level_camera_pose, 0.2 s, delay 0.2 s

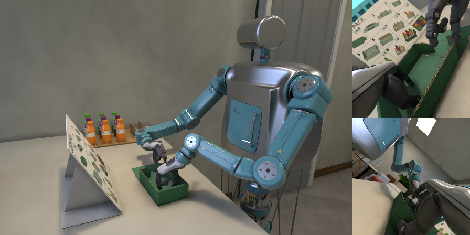R -52 502 1006, 33 70 -63, 33 -71 -62, 43, tips 16 7 119, 15 86 119, 6 44 74. L -27 540 879, 0 100 1, 99 0 13, 17, tips 16 -24 125, 15 -69 125, 6 -43 74. Base. Camera 1408, 1 27 96, 100 -2 0
R487626501533570437533429438043t500500500i500500500m500500500 L493635470500600501599500513017t500500500i500500500m500500500 B500500500

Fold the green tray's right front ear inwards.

R491626490533571437533429437043t498500500i500501500 L495640469503600500599497514015t500500501i500505499
